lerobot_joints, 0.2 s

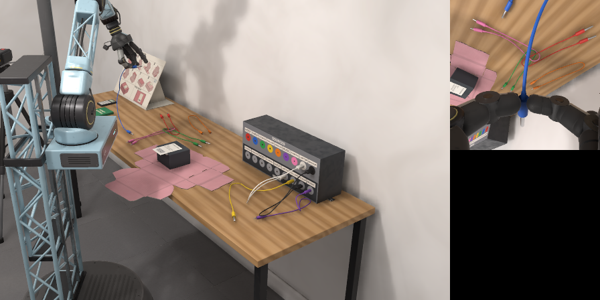R joints -83 37 10 79 -29 75 30, 173 732 342, 38 -13 -91, 31 95 0, 6, tips 0 -17 158, 30 105 172, 0 12 160, -30 95 176. Torso joints 538. Base. Camera 611 -1929 1112, 1 91 -42, 100 -1 0
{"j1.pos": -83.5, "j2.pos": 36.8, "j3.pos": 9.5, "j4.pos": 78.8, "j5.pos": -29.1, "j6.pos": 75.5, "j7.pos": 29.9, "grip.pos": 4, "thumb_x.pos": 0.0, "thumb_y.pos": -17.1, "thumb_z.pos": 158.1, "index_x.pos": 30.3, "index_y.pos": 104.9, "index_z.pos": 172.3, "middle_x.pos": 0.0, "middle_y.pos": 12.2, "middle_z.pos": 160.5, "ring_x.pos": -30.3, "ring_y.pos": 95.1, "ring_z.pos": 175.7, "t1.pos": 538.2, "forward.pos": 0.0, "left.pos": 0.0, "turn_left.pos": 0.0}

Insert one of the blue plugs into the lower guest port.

{"j1.pos": -83.6, "j2.pos": 33.7, "j3.pos": 10.6, "j4.pos": 79.2, "j5.pos": -32.1, "j6.pos": 76.2, "j7.pos": 22.8, "grip.pos": 0, "thumb_x.pos": 0.0, "thumb_y.pos": -6.3, "thumb_z.pos": 152.0, "index_x.pos": 30.3, "index_y.pos": 108.6, "index_z.pos": 169.7, "middle_x.pos": 0.0, "middle_y.pos": -4.9, "middle_z.pos": 149.4, "ring_x.pos": -30.3, "ring_y.pos": 95.2, "ring_z.pos": 175.6, "t1.pos": 538.2, "forward.pos": 0.0, "left.pos": 0.0, "turn_left.pos": 0.0}
